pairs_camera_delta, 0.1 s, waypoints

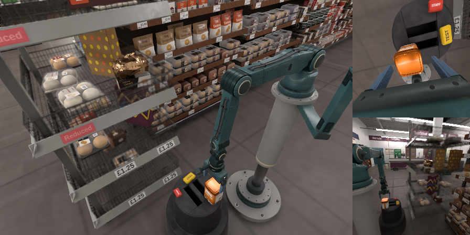R 180 313 900, 3 78 63, -56 -51 66, 101. Camera 1363, -6 -77 -64

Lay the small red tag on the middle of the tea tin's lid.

position x=-42 y=-10 z=+2 rotation rx=-3.3 ry=-0.4 rz=+5.3 grip=-27
